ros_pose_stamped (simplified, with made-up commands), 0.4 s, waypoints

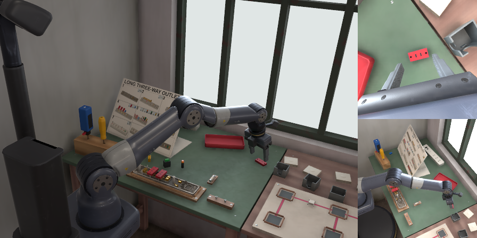R 683 -363 48, 24 -10 -97, -40 -92 0, 67. Base. Camera -666 -685 882, 79 42 -45, 48 -87 3
pose: {position: {x: 0.6831, y: -0.3627, z: 0.0480}, orientation: {x: 0.970, y: -0.202, z: 0.129, w: 0.027}}
gripper: {position: 0.0669}
base: {forward: 0.0000, left: 0.0000, turn_left: 0.000}

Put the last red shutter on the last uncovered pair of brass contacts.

pose: {position: {x: 0.6943, y: -0.3724, z: 0.0374}, orientation: {x: 0.968, y: -0.208, z: 0.135, w: 0.029}}
